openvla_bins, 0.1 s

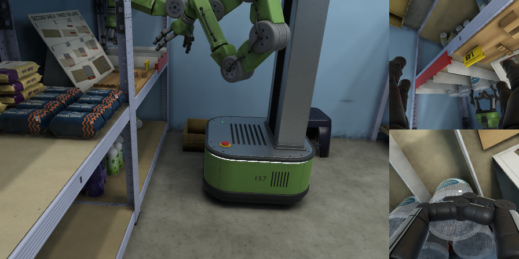R -393 -411 1565, -6 92 40, -45 33 -83, 0, tips 18 27 95, 18 -4 118, -18 49 147, -18 -49 147. L -98 -362 1381, -45 53 72, -82 7 -57, 126, tips 18 74 147, 18 -74 147, -18 -74 147, -18 74 147. Base. Camera 817, 3 -92 -39

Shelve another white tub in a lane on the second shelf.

127 130 129 128 128 128 0 128 128 128 128 128 128 128 128 128 128 128 128 128 128 128 128 128 128 255 128 128 128 128 128 128 128 128 128 128 128 128 128 128 128
